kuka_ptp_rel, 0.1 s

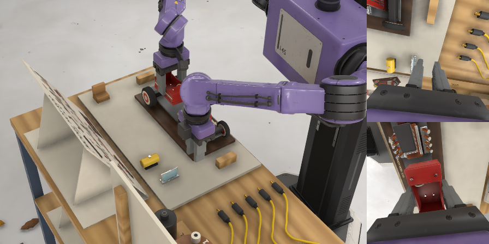R joints 126 42 56 115 86 86 -61, 446 -152 909, 1 0 -100, 99 14 1, 57. L joints 121 32 58 99 89 86 -141, 504 125 905, 0 -1 -100, -14 99 -1, 23. Torso joints 668. Base. Camera 969 1025 1914, -32 -67 -67, -90 43 0

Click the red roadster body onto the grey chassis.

R: PTP_REL {A1 -0.78, A2 -0.08, A3 -0.43, A4 0.23, A5 -0.61, A6 -1.00, A7 0.80}
R: GRIP(47.2)
L: PTP_REL {A1 0.01, A2 0.07, A3 -0.01, A4 0.05, A5 -0.01, A6 -0.02, A7 -0.01}
